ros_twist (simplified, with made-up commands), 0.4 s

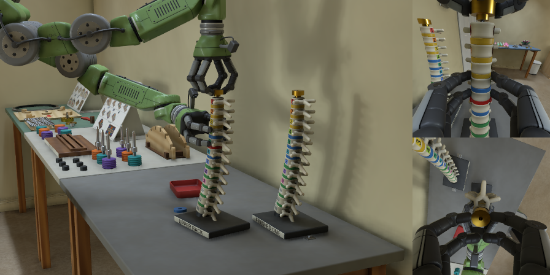R 611 -290 349, 0 0 -100, -90 -44 0, 26, tips 19 -21 131, 18 21 131, -18 9 126, -18 -9 126. L 615 -296 248, 30 -94 -17, -95 -30 0, 29, tips 19 22 146, 18 -23 146, -18 -24 146, -18 23 146. Base. Camera 213 -1713 520, 25 95 -19, 97 -26 -1

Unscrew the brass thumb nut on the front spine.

right_twist: {linear: {x: 0.036, y: -0.002, z: 0.000}, angular: {x: 0.00, y: 0.01, z: -2.13}}
right_gripper: {position: 0.040}
right_thumb: {thumb_x: 0.000, thumb_y: -0.014, thumb_z: -0.001}
right_index: {index_x: 0.000, index_y: 0.017, index_z: 0.000}
right_middle: {middle_x: 0.000, middle_y: 0.033, middle_z: 0.008}
right_ring: {ring_x: 0.000, ring_y: -0.033, ring_z: 0.008}
left_twist: {linear: {x: 0.000, y: 0.000, z: 0.000}, angular: {x: 0.00, y: 0.00, z: 0.00}}
left_gripper: {position: 0.014}
left_thumb: {thumb_x: 0.000, thumb_y: 0.000, thumb_z: 0.000}
left_index: {index_x: 0.000, index_y: 0.000, index_z: 0.000}
left_middle: {middle_x: 0.000, middle_y: 0.000, middle_z: 0.000}
left_ring: {ring_x: 0.000, ring_y: 0.000, ring_z: 0.000}
cmd_vel: {linear: {x: 0.000, y: 0.000}, angular: {z: 0.000}}
